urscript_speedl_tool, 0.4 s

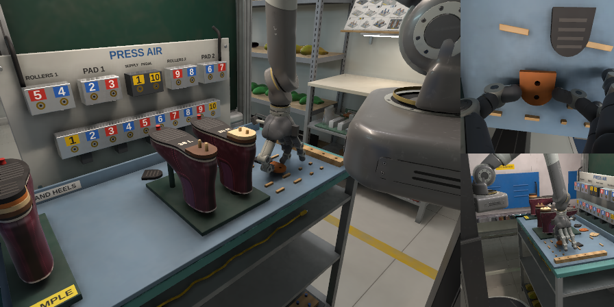R 142 442 842, 0 100 1, 68 0 73, 45, tips 0 -35 158, 30 107 170, 0 32 160, -30 107 170. Base. Camera 479, -1 42 91, 100 2 0

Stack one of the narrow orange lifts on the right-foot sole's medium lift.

speedl(in_tool([-0.009, -0.041, -0.152, 0.01, -0.01, 0.02]), a=5)
rq_move(206)
set_thumb([0.000, 0.005, -0.005])
set_index([0.000, -0.008, 0.004])
set_middle([0.000, -0.008, -0.005])
set_ring([0.000, -0.006, 0.004])
set_base([0.000, 0.000, 0.000])
